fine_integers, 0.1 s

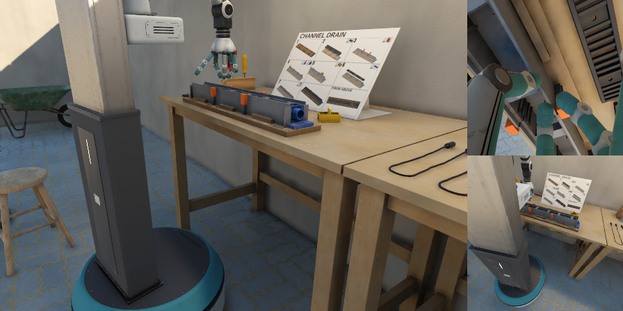R 434 9 979, 0 1 -100, 0 -100 -1, 24, tips 0 -20 147, 109 -35 133, 11 16 147, -12 16 147, -112 -36 129. Base. Camera -463 -1005 1100, 64 69 -34, 73 -69 -1
43417,865,97858,-31335,9,14,2358,0,-1976,14693,10923,-3535,13251,1140,1619,14710,-1167,1599,14721,-11245,-3642,12914,0,0,0

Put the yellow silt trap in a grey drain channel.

44143,-4885,97593,-31401,-1229,-35,2332,0,-1942,14697,11289,-3654,12851,1110,1573,14713,-1168,1614,14719,-11264,-3651,12892,22,7,-1
